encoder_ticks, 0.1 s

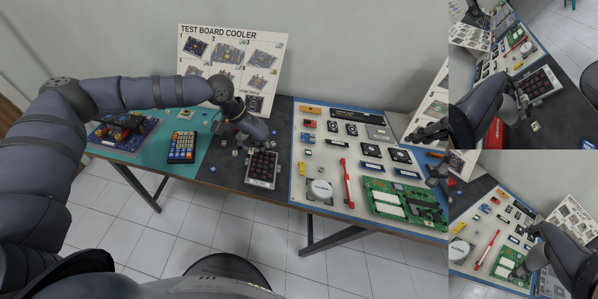R joints 84 94 -60 135 -102 83 -129, 401 -371 1037, 1 0 -100, 98 -17 1, 96, tips 15 -12 123, 21 106 124, 4 106 125, -13 107 122, -28 104 102. L joints 88 29 -93 100 103 -53 -27, 469 -21 903, 0 1 -100, 4 100 1, 5, tips 18 -32 107, 18 -60 108, 7 -45 65, -10 -41 58, -22 -41 52. Torso joints 630. Base. Camera 125 11 1334, 61 10 -78, 16 -99 0
3000,3119,1363,3581,888,2988,579,96,15,-12,123,21,106,124,4,106,125,-13,107,122,-28,104,102,3050,2379,991,3185,3225,1447,1740,5,18,-32,107,18,-60,108,7,-45,65,-10,-41,58,-22,-41,52,630,0,0,2048

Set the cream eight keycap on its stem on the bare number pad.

3006,3115,1369,3578,895,2998,577,96,15,-12,123,21,106,124,4,106,125,-13,107,122,-28,104,102,3047,2325,977,3155,3237,1460,1715,0,18,-35,105,19,-55,106,7,-45,65,-10,-43,57,-21,-41,52,625,0,0,2048
